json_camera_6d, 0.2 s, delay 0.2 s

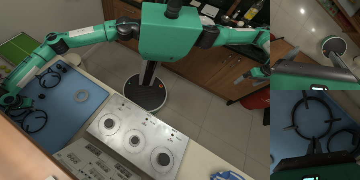R -651 124 771, -7 45 89, -98 14 -15, 6. L 669 -41 737, -7 46 89, -100 -8 -3, 110. Base. Camera 833, 7 -46 -89
{"right": {"position": [-0.651, 0.124, 0.771], "rotation": [0.194, 0.881, -0.432, -0.978, 0.141, -0.153], "gripper": 0.006}, "left": {"position": [0.669, -0.041, 0.737], "rotation": [-0.055, 0.886, -0.461, -0.996, -0.080, -0.035], "gripper": 0.110}, "base": [0.000, 0.000, 0.000]}

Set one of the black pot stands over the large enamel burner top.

{"right": {"position": [-0.649, 0.123, 0.771], "rotation": [0.194, 0.880, -0.433, -0.978, 0.140, -0.154], "gripper": 0.000}, "left": {"position": [0.669, -0.041, 0.737], "rotation": [-0.055, 0.886, -0.461, -0.996, -0.081, -0.036], "gripper": 0.110}, "base": [0.000, 0.000, 0.000]}
